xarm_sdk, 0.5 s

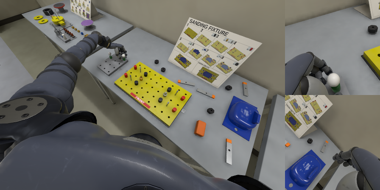R 361 -469 318, 0 0 -100, 100 -8 0, 96, tips 15 -12 123, 21 106 124, 4 106 125, -13 107 122, -28 104 102. L 653 392 40, -15 -41 -90, -94 34 0, 17, tips 15 -25 124, 16 -69 125, 6 -44 74, -10 -40 66, -22 -39 59. Base. Head 21 61. Camera 111 23 580, 45 17 -88, 36 -93 0
right.set_servo_cartesian([361.2, -468.6, 318.4, 179.9, 0.0, 85.4])
right.set_gripper_position(850)
right.move_thumb(15.0, -12.1, 123.1)
right.move_index(21.1, 105.7, 124.2)
right.move_middle(4.0, 106.4, 125.3)
right.move_ring(-12.5, 106.8, 121.6)
right.move_little(-28.2, 104.4, 102.2)
left.set_servo_cartesian([653.1, 391.7, 39.9, 179.7, -26.0, -110.0])
left.set_gripper_position(150)
left.move_thumb(15.2, -24.6, 123.8)
left.move_index(15.6, -69.5, 125.2)
left.move_middle(6.2, -43.6, 74.3)
left.move_ring(-9.9, -40.5, 66.1)
left.move_little(-21.6, -39.4, 59.5)
base.move(0.0, 0.0, 0.0)
head.move(20.9, 61.2)

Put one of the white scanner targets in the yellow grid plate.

right.set_servo_cartesian([361.0, -468.9, 318.3, 179.9, 0.0, 85.4])
right.move_thumb(14.9, -12.0, 123.1)
right.move_index(21.1, 105.6, 124.3)
right.move_middle(3.9, 106.3, 125.3)
right.move_ring(-12.6, 106.7, 121.6)
right.move_little(-28.2, 104.3, 102.2)
left.set_servo_cartesian([653.1, 391.3, 34.1, 179.7, -25.9, -110.0])
left.set_gripper_position(82)
left.move_thumb(15.2, -31.9, 122.7)
left.move_index(15.7, -61.5, 123.7)
left.move_middle(6.2, -43.6, 73.3)
left.move_ring(-9.9, -40.5, 65.1)
left.move_little(-21.7, -39.6, 59.0)
